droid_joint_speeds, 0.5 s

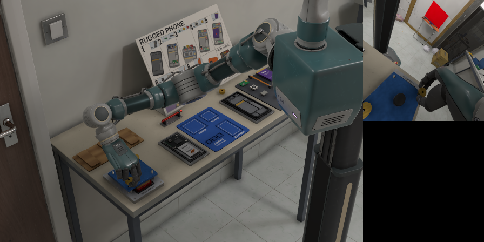R joints 39 33 -32 73 81 -101 -94, 512 -183 68, 0 -1 -100, -44 90 0, 18, tips 15 29 124, 24 61 125, 6 63 125, -10 43 56, -22 42 51. Torso joints 759. Base. Camera 743 1048 1205, -25 -76 -60, -94 33 -2

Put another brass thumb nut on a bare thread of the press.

[-0.02, -0.01, -0.01, -0.04, -0.02, 0.03, -0.04, 0.97, 0.000, 0.000, 0.000, 0.000, 0.000, 0.000, 0.000, 0.000, 0.000, 0.000, 0.000, 0.000, 0.000, 0.000, 0.000, 0.000, 0.000, 0.000, 0.000]
